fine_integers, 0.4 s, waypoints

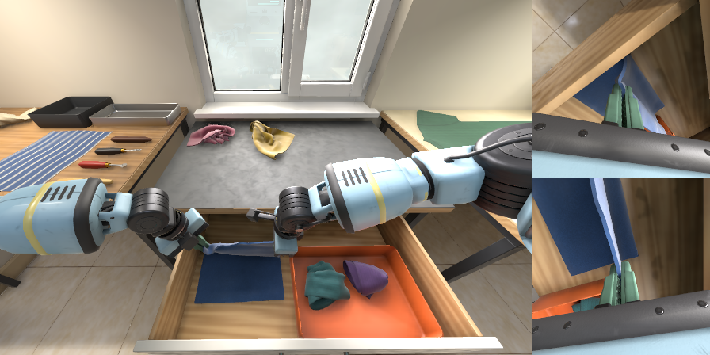R 487 -31 116, 13 14 -98, 99 -1 13, 3. L 483 183 115, 11 -26 -96, 66 -70 26, 3. Base. Head 0 43. Camera 241 0 611, 73 0 -68, 0 -100 0
48739,-3136,11558,-22046,-22032,-3054,289,48319,18289,11535,26634,10322,109,262,0,0,0,-10,7503

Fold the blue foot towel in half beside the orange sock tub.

47316,-3203,10357,-21904,-21977,-2822,106,46881,18231,10309,28548,8009,188,36,61,74,9,-4,7512
